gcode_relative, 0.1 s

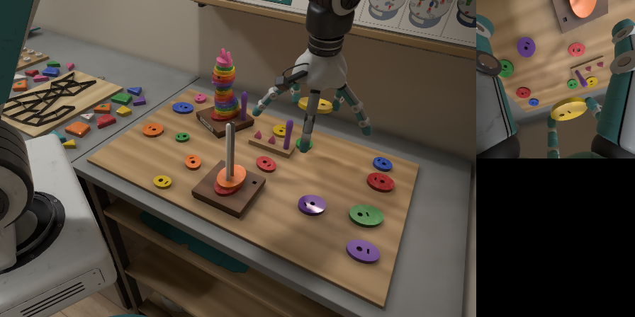R 623 -11 193, 9 6 -99, 76 64 11, 150, tips 0 -118 127, 110 -36 131, 39 50 147, -46 49 148, -110 -36 131. Base. Camera 157 -409 570, 44 62 -65, 83 -56 3

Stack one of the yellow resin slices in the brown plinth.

G91 G1 X-9.5 Y4.9 Z7.6 A0.0 B-0.3 C-7.2 S135.2
